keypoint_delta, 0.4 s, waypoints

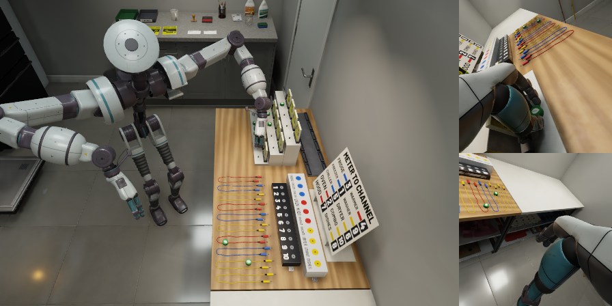R -414 1096 708, 0 100 0, 59 0 -81, 119, tips 21 -14 152, 30 130 154, 6 130 155. L 197 1302 1305, -3 100 -4, -1 4 100, 22, tips 21 -35 153, 30 -79 154, 5 -76 154. Base. Camera 2194, 1 73 68, 100 -1 0

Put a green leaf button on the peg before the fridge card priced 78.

R500500500 L500478500500501521500499479t500511500i500489500m500485500 B500500500
